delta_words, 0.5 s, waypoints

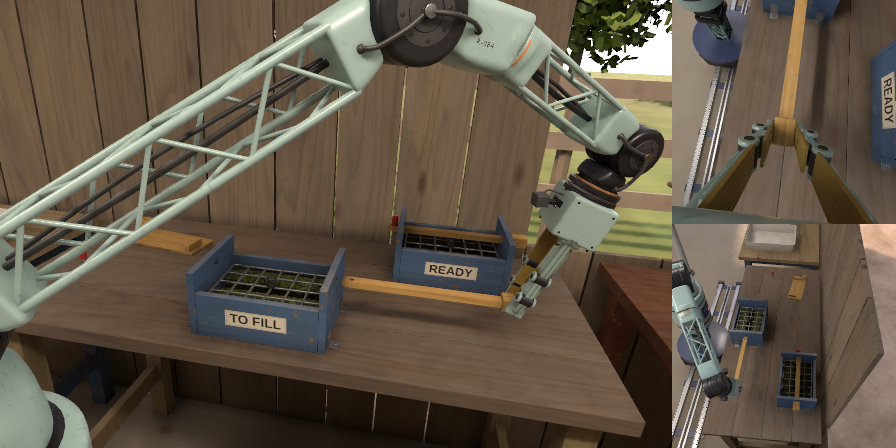R 378 455 784, -34 94 7, 20 0 98, 35. Base. Camera 580, 2 37 93, 100 -4 0

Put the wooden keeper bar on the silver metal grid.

R left 10 up 2 away 4 ccw 1 tipleft 1 close 11 B500500500
